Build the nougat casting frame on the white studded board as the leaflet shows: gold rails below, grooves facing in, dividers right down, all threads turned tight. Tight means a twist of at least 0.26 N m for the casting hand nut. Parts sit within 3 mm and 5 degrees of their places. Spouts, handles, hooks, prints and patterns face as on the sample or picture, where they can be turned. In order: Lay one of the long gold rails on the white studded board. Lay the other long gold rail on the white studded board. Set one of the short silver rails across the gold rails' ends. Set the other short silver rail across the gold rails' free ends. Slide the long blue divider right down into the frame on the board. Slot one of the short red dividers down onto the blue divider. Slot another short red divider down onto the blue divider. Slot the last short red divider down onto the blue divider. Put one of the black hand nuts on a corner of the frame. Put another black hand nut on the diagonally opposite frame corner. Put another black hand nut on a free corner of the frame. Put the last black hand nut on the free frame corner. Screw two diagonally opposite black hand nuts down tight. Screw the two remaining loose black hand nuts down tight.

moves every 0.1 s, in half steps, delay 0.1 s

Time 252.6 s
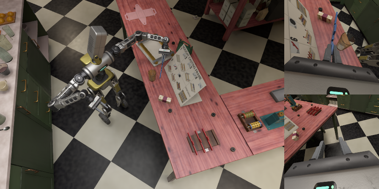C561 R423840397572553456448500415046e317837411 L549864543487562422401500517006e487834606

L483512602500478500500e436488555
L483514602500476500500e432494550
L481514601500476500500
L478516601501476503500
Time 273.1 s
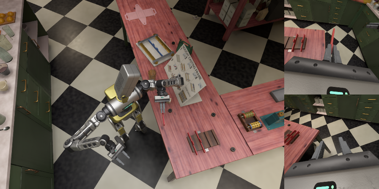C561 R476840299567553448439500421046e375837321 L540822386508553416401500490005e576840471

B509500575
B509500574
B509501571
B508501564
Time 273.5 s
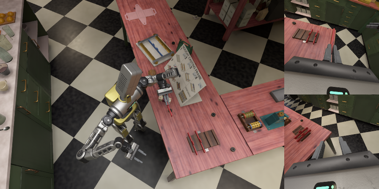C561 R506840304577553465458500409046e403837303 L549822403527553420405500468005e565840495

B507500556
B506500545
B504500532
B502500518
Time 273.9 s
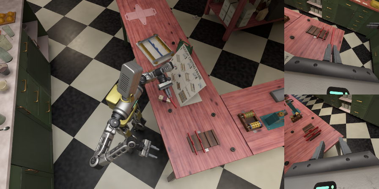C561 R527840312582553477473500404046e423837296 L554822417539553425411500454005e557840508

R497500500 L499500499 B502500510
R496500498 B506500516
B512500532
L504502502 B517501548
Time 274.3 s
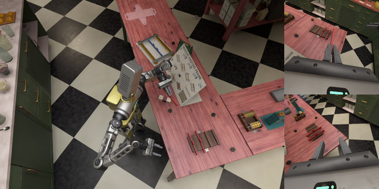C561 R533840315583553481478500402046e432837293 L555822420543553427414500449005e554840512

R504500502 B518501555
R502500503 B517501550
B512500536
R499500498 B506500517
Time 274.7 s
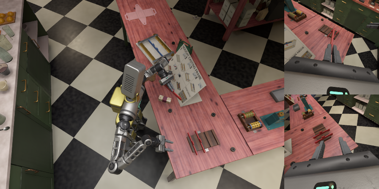C561 R556840325585553494493500400046e458837287 L562822432553553434422500437005e546840522

R496500498
R495498499 L496498498
hold
hold
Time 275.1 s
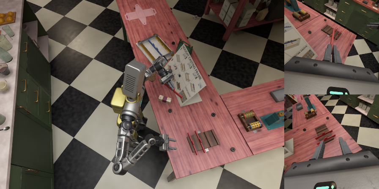C561 R558840326585553495495500400046e458837287 L562822433554553435423500436005e546840522

hold
hold
L500496516500496500500
L501490537500492500500
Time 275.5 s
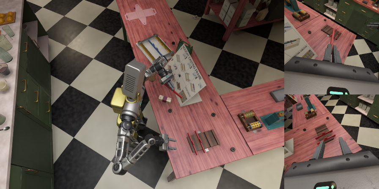C561 R558840325585553495495500400046e458837287 L562822434555553436424500435005e545840523

L502484562500486500500
L500478579501482502500
L501478583501482502500
L500480579503482501500e430498539
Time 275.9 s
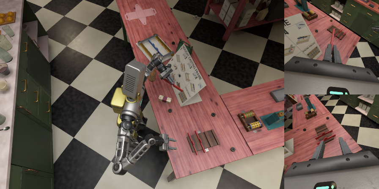C561 R558840326585553495495500400046e458837287 L563818450562554442432499427005e531837534

Re498498501 L503478580502482499500e474520511
L503476591500480500500
L503474603501476502500
L501474608501474502500e490518503
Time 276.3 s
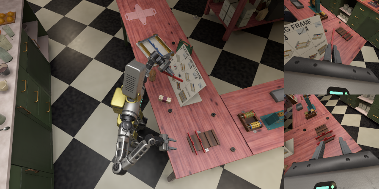C561 R558840326585553495495500400046e458837287 L563813469570554453444500417005e529843535

Re502502499 L501474608501474502500e474506511
L502478610501474502500e472504512
L502482606501476502500e476504510
L499490589501480502500e469504511
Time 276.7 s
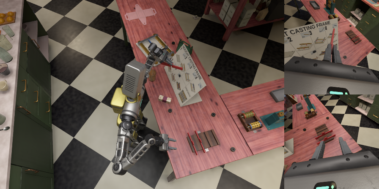C561 R558840326585553495495500400046e458837287 L563808492576555466459500409005e523845537

L499498573501482502500e461506513
L499500566501484502500e461508513
L499504566501484502500e460508512
L497508565500484500500e461514509
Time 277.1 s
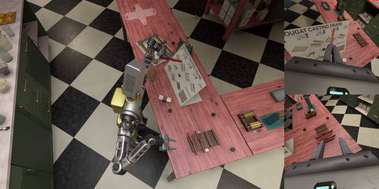C561 R558840326585553495495500400046e458837287 L562807507579556475470500405005e515846540

L495510566500484500500e466516506
L494516573501482502500e464520505
L494528587501478502500e455530503
L491540598501476502500e455540499
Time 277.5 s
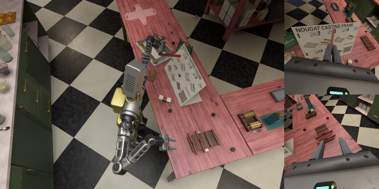C561 R558840325585553495495500400046e458837287 L561811523581557486483500401005e507851541

L489548599501476502500e444544496
L488556593501478502500e429544493
L486562590501478502500e415538490
L485566588501478502500e416536484
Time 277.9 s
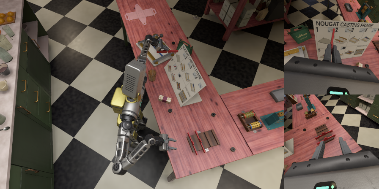C561 R558840326585553495495500400046e458837287 L559823543582558500500500400005e492860539

L485568585499478503500e435538480
L485568585498478501500e455536478
L485568585501478502500
L484568584501478502500
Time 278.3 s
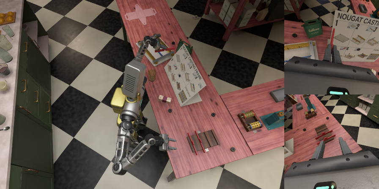C561 R558840326585553495495500400046e458837287 L555838562580559513516500401005e481867535

L484570584499480503500
L485570585499480503500
L485568585500478500500
L484568584500478500500
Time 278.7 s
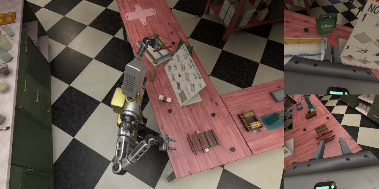C561 R558840326585553495495500400046e458837287 L552853581576560525531500405005e477873531

L484568584499478503500
L486568583499478503500
L484572579501480502500
L487574568500482500500
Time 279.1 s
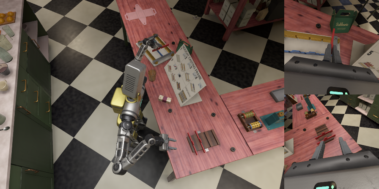C561 R558840326585553495495500400046e458837287 L549868598570561536545500411005e476875529

L493576546500488500500
L496568525500494500500
L498548508
L501526502
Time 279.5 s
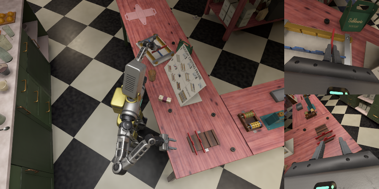C561 R558840326585553495495500400046e458837287 L547882605568561540550500414005e477879527

L502512499
L500504500
hold
L500500500
hold
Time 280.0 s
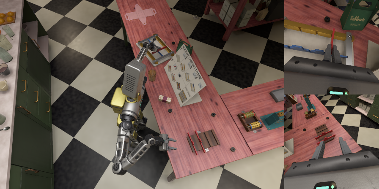C561 R558840326585553495495500400046e458837287 L548884605568561540550500414005e477880526

hold
hold
hold
L502498499
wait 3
L499504498
L497508499500498500500
L497510499
L500510500
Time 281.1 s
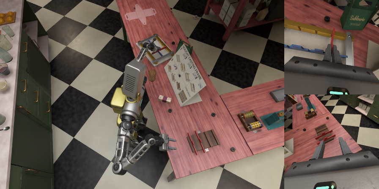C561 R558840326585553495495500400046e458837287 L547885605568561540551500414005e476880526

L500508500
L500508500
L500508500
L500508500
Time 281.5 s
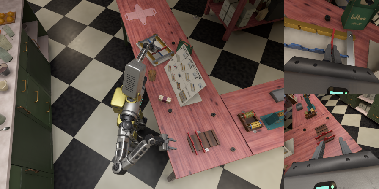C561 R558840326585553495495500400046e458837287 L548887605568561540551500414005e476881525

L500510500
L500512500
L500512500
L500510500
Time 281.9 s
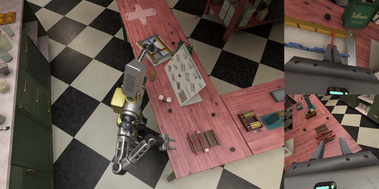C561 R558840326585553495495500400046e458837287 L548889605568561540551500414005e476882525

L500510500
L500510500
L500510500
L500508500
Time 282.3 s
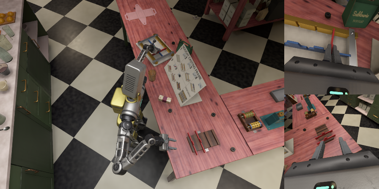C561 R558840326585553495495500400046e458837287 L548891605568561540551500414005e476882524

hold
L499502498
hold
L500500500
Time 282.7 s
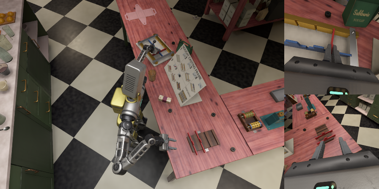C561 R558840326585553495495500400046e458837287 L547893605568561540551500414005e476883524

hold
L500504500e506506499
L498508501
L498510501
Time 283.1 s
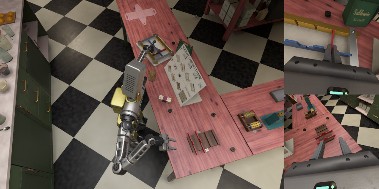C561 R558840326585553495495500400046e458837287 L547893605568561540551500414005e477884523

L500508500500500500510
L500506500
hold
hold
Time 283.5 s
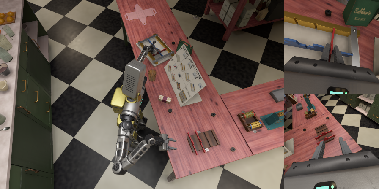C561 R558840326585553495495500400046e458837287 L547895605568561540551500414015e477884523

hold
hold
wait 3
L500482500
L499462498
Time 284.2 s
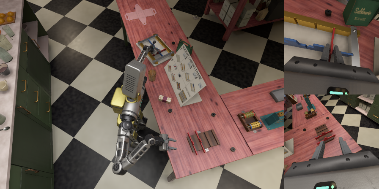C561 R558840326585553495495500400046e458837287 L547893605568561540551500414015e477883523

L503436494500502500500
L509420483500506500500
L523418456500514500500
L535430430502522499500
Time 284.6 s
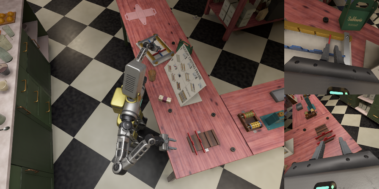C561 R558840326585553495494500400046e458837287 L549878600570561537547500411015e476878527

L544442413502526499500e506498503
L546450408501528497500
L548454404501530497500
L548454404499532498500
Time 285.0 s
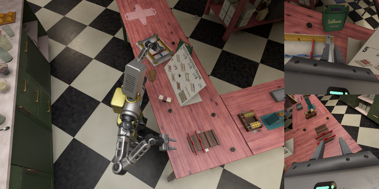C561 R558840326585553495494500400046e458837287 L559866581577560523528501404015e477878528

L548454404499532498500
L545456404499530498500
L541456401501530497500
L535456398500530496500
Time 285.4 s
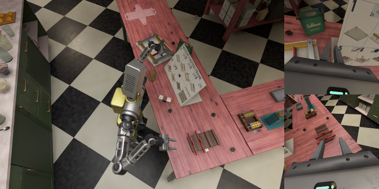C561 R558840326585553495494500400046e458837287 L569857560581559505506501400015e481875531

L529458397498528497500
L524460395499528498500
L520460393499528498500
L515462391499528498500
